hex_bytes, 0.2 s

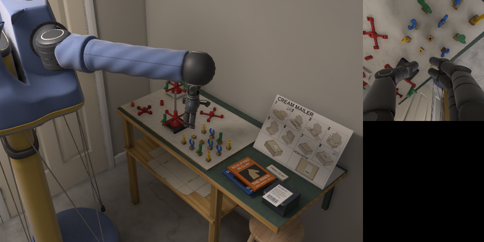R 46 1149 1662, -2 97 24, -26 23 -94, 24, tips 0 -24 177, 15 23 178, -15 23 178. Base. Camera 1300, 0 57 82, 100 1 0

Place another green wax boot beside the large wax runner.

89F92A80D7E792D4A6D77800800800800800800800800800800800800
